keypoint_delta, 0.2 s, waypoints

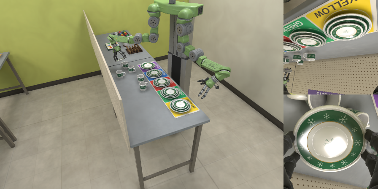R -314 950 1935, 31 91 -27, 87 -39 -31, 106, tips 19 -63 148, 18 59 148, -18 59 147, -18 -62 147. L 417 945 1239, -65 74 14, -22 0 -98, 126, tips 19 101 127, 18 -102 129, -18 -102 128, -18 102 129. Base. Camera 1919, -4 61 79, 100 7 0

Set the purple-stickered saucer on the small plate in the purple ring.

R499500502513495495488507504t500506501i500489501m500486502r500514502 L499499502501500499501500499t500500500i500500499m500500499r500501499 B500506497
